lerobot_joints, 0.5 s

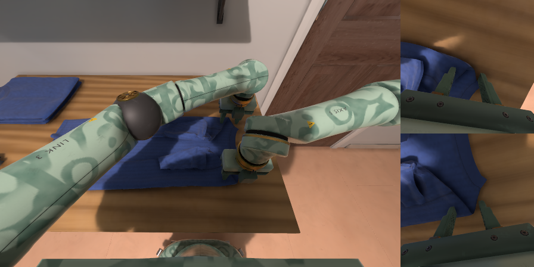R joints 106 35 -106 136 -130 89 77, 357 -101 788, 1 8 -100, 0 -100 -8, 47. L joints 92 -17 -82 49 99 -110 -79, 575 -112 788, 14 8 -99, 0 -100 -8, 48. Torso joints 189. Base. Head 0 54. Camera 209 0 1211, 58 0 -81, 0 -100 0
{"right_j1.pos": 105.7, "right_j2.pos": 35.2, "right_j3.pos": -106.3, "right_j4.pos": 136.4, "right_j5.pos": -129.5, "right_j6.pos": 88.9, "right_j7.pos": 76.5, "right_grip.pos": 43, "left_j1.pos": 92.1, "left_j2.pos": -17.3, "left_j3.pos": -82.2, "left_j4.pos": 48.6, "left_j5.pos": 99.1, "left_j6.pos": -110.4, "left_j7.pos": -79.5, "left_grip.pos": 43, "t1.pos": 189.0, "forward.pos": 0.0, "left.pos": 0.0, "turn_left.pos": 0.0, "pan.pos": 0.0, "tilt.pos": 54.3}

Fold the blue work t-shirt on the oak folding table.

{"right_j1.pos": 103.7, "right_j2.pos": 34.9, "right_j3.pos": -107.9, "right_j4.pos": 135.5, "right_j5.pos": -132.1, "right_j6.pos": 87.8, "right_j7.pos": 77.0, "right_grip.pos": 43, "left_j1.pos": 90.5, "left_j2.pos": -17.7, "left_j3.pos": -82.8, "left_j4.pos": 47.3, "left_j5.pos": 96.9, "left_j6.pos": -108.3, "left_j7.pos": -81.0, "left_grip.pos": 43, "t1.pos": 189.0, "forward.pos": 0.0, "left.pos": 0.0, "turn_left.pos": 0.0, "pan.pos": 0.0, "tilt.pos": 54.2}
